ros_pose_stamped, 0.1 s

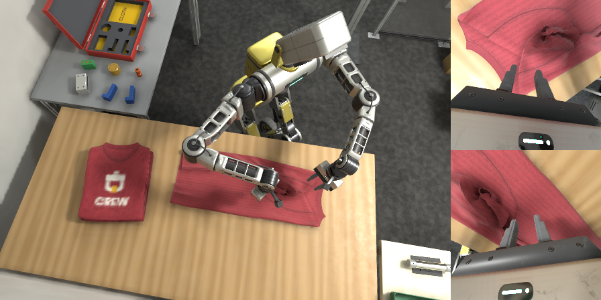R 377 -353 884, 0 0 -100, 15 -99 0, 33. L 471 -144 872, -13 -34 -93, -99 -1 14, 38. Base. Camera 517 -652 2104, -29 22 -93, 58 82 1
right_pose: {position: {x: 0.3766, y: -0.3531, z: 0.8841}, orientation: {x: -0.997, y: -0.076, z: -0.002, w: 0.001}}
right_gripper: {position: 0.0333}
left_pose: {position: {x: 0.4712, y: -0.1438, z: 0.8718}, orientation: {x: 0.707, y: -0.683, z: 0.072, w: 0.172}}
left_gripper: {position: 0.0375}
base: {forward: 0.0000, left: 0.0000, turn_left: 0.000}

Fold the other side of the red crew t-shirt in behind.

right_pose: {position: {x: 0.3721, y: -0.3613, z: 0.8852}, orientation: {x: -1.000, y: -0.031, z: -0.002, w: 0.001}}
left_pose: {position: {x: 0.4691, y: -0.1627, z: 0.8628}, orientation: {x: 0.661, y: -0.719, z: 0.100, w: 0.192}}
